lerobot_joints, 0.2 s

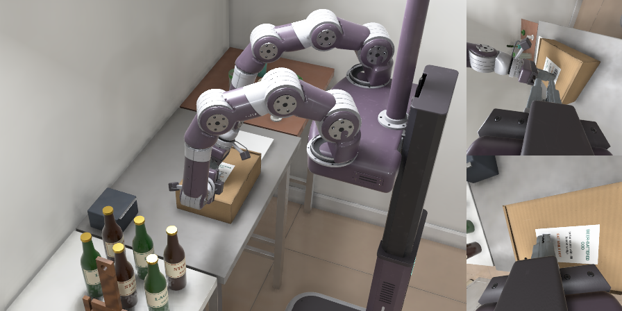R joints -27 70 21 75 -53 -9 79, 478 54 103, 24 26 -94, 7 -97 -25, 3. L joints 29 61 33 80 -113 -64 -86, 406 169 208, 13 -87 -48, -2 48 -88, 14. Torso joints 983. Base. Camera -204 1431 1443, 31 -71 -63, -92 -40 0
{"right_j1.pos": -27.0, "right_j2.pos": 69.7, "right_j3.pos": 20.6, "right_j4.pos": 75.4, "right_j5.pos": -53.2, "right_j6.pos": -8.6, "right_j7.pos": 78.9, "right_grip.pos": 3, "left_j1.pos": 28.8, "left_j2.pos": 60.7, "left_j3.pos": 32.8, "left_j4.pos": 80.2, "left_j5.pos": -113.0, "left_j6.pos": -63.9, "left_j7.pos": -86.4, "left_grip.pos": 15, "t1.pos": 982.8, "forward.pos": 0.0, "left.pos": 0.0, "turn_left.pos": 0.0}

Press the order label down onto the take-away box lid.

{"right_j1.pos": -27.0, "right_j2.pos": 67.4, "right_j3.pos": 19.9, "right_j4.pos": 78.3, "right_j5.pos": -54.0, "right_j6.pos": -8.7, "right_j7.pos": 79.6, "right_grip.pos": 7, "left_j1.pos": 28.9, "left_j2.pos": 60.4, "left_j3.pos": 32.8, "left_j4.pos": 80.5, "left_j5.pos": -113.0, "left_j6.pos": -63.9, "left_j7.pos": -86.5, "left_grip.pos": 15, "t1.pos": 982.3, "forward.pos": 0.1, "left.pos": 0.0, "turn_left.pos": 0.0}
